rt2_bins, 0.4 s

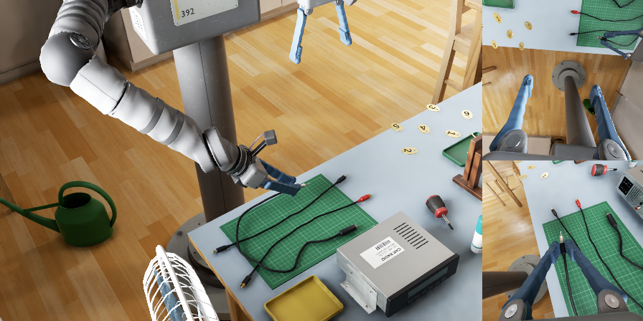R 516 -5 835, 9 70 -71, 99 -12 0, 11. L 382 164 1083, 0 0 -100, 0 -100 0, 124. Camera 1376 -470 1775, -70 28 -65, 45 89 -9

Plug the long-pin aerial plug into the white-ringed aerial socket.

0 154 125 134 129 127 72 254 128 128 128 128 128 128 0
